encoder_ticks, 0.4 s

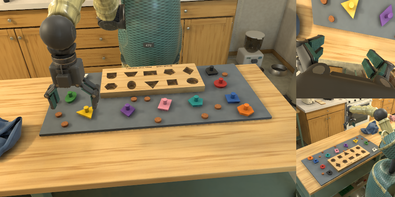R joints 139 -3 -2 68 3 -71 -1, 902 -201 160, 0 0 -100, 0 100 0, 112. Torso joints 443. Base. Camera 1520 51 645, -80 -4 -60, -3 100 -2
3635,2018,2029,2826,2086,1239,2041,112,443,0,0,2048

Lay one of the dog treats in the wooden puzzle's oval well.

3639,2028,2023,2849,2082,1257,2035,112,443,0,0,2048
